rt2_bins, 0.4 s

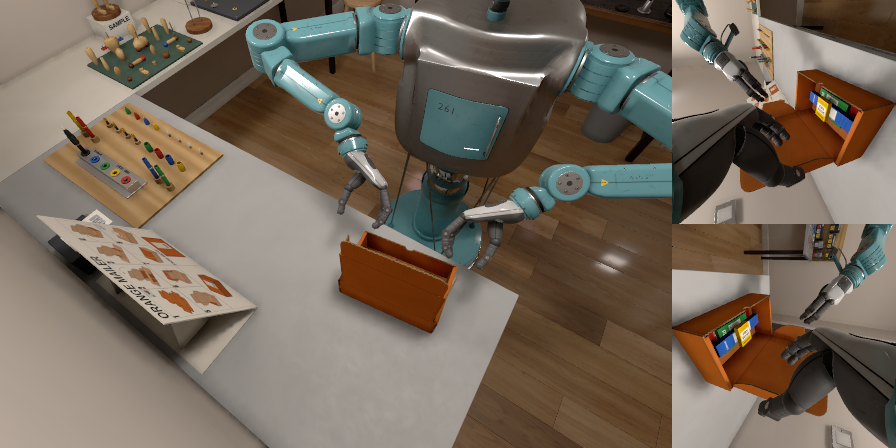R 519 -121 200, 77 -1 -64, 1 100 0, 72, tips 15 3 124, 21 90 125, 4 91 125. L 521 119 200, 77 -1 -64, 1 100 0, 47, tips 15 -16 125, 21 -78 126, 4 -78 125. Base. Camera 932 63 853, -47 -28 -83, -45 89 -5

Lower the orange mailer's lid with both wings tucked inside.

0 168 133 118 128 128 130 132 128 133 128 128 124 128 128 125 128 168 122 119 128 128 130 171 129 119 126 128 135 127 128 132 127 128 128 128
